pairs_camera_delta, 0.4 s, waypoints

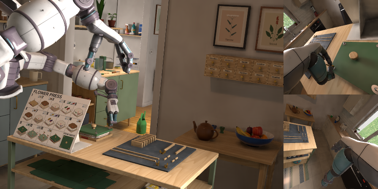R -124 -98 1309, -7 98 18, 94 1 34, 119, tips 21 -14 152, 30 130 154, 6 130 155. L -193 194 2271, -8 98 18, -35 -20 92, 0, tips 24 -41 134, 28 -68 136, 9 -56 79. Base. Camera 687, 8 -98 -18

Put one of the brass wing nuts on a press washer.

R: position x=+0 y=+0 z=+0 thumb thumb_x=+0 thumb_y=+0 thumb_z=+0 index index_x=+0 index_y=+0 index_z=+0 middle middle_x=+0 middle_y=+0 middle_z=+0 | L: position x=-1 y=+6 z=+1 grip=-1 thumb thumb_x=+0 thumb_y=-8 thumb_z=-3 index index_x=+1 index_y=+8 index_z=-4 middle middle_x=+0 middle_y=+0 middle_z=+1 | base forward=+0 left=+0 turn_left=+0.0
